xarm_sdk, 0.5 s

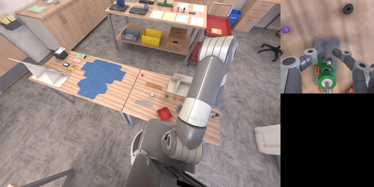R 382 -238 874, -8 -11 -99, -94 35 3, 22, tips 0 -23 176, 30 115 164, 0 21 178, -30 119 162. Base. Camera 2 177 1722, 45 15 -88, 31 -95 0
arm.set_servo_cartesian([381.6, -238.2, 874.4, 178.1, -7.7, -110.4])
arm.set_gripper_position(120)
arm.move_thumb(0.0, -23.4, 175.9)
arm.move_index(30.3, 115.3, 164.4)
arm.move_middle(0.0, 21.4, 178.3)
arm.move_ring(-30.3, 119.1, 161.9)
base.move(0.0, 0.0, 0.0)

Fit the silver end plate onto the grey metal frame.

arm.set_servo_cartesian([381.4, -238.3, 921.7, 178.2, -7.7, -110.4])
arm.set_gripper_position(123)
arm.move_thumb(0.0, -22.9, 175.8)
arm.move_index(30.3, 123.7, 157.5)
arm.move_middle(0.0, 21.3, 178.3)
arm.move_ring(-30.3, 124.3, 157.2)
base.move(0.1, 0.0, 0.0)
